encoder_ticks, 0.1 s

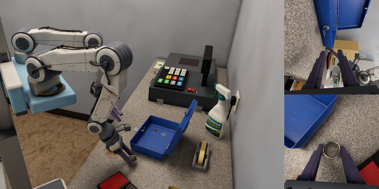R joints 59 67 137 160 57 -14, 520 -451 933, 51 -28 -82, -48 -88 0, 42. L joints -27 83 103 120 83 92, 592 -204 985, 5 -98 -17, 14 -16 98, 30. Torso joints 917. Camera 124 -1077 1677, 49 72 -49, 84 -55 4
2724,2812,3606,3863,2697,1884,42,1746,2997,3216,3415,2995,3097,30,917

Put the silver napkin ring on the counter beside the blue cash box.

2724,2814,3604,3863,2698,1884,60,1746,2997,3215,3415,2995,3097,30,917
